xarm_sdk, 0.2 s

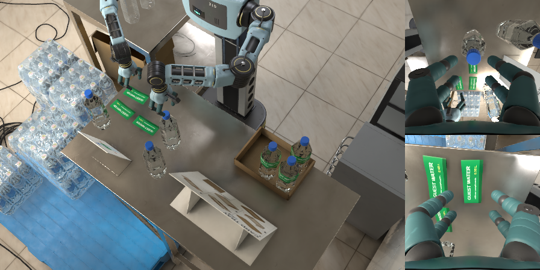R 442 -216 122, 0 0 -100, -100 -6 0, 56, tips 19 -36 131, 19 36 132, -19 36 131, -19 -36 131. L 545 96 325, 0 0 -100, 100 -2 0, 44, tips 19 30 131, 19 -30 131, -19 -30 131, -19 30 131. Base. Camera 1164 836 1840, -35 -31 -88, -59 80 -5
right.set_servo_cartesian([442.2, -215.7, 122.2, 179.8, 0.0, -86.4])
right.set_gripper_position(425)
right.move_thumb(18.9, -36.0, 131.2)
right.move_index(18.6, 36.1, 131.5)
right.move_middle(-18.6, 36.2, 131.0)
right.move_ring(-18.6, -35.5, 131.2)
left.set_servo_cartesian([544.7, 95.6, 324.6, -179.8, -0.2, 89.0])
left.set_gripper_position(332)
left.move_thumb(18.7, 30.0, 131.2)
left.move_index(18.6, -29.8, 131.1)
left.move_middle(-18.6, -29.9, 131.0)
left.move_ring(-18.6, 29.7, 131.1)
base.move(0.0, 0.0, 0.0)

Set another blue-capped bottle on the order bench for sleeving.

right.set_gripper_position(428)
right.move_thumb(18.9, -36.1, 131.2)
right.move_index(18.6, 36.4, 131.6)
right.move_middle(-18.6, 36.5, 131.1)
right.move_ring(-18.6, -35.7, 131.1)
left.set_servo_cartesian([546.8, 95.3, 294.1, -179.7, -0.1, 89.1])
left.set_gripper_position(132)
left.move_thumb(18.7, 16.0, 127.2)
left.move_index(18.6, -8.8, 125.1)
left.move_middle(-18.6, -8.9, 125.0)
left.move_ring(-18.6, 8.7, 125.1)
base.move(-0.1, 0.0, 0.0)
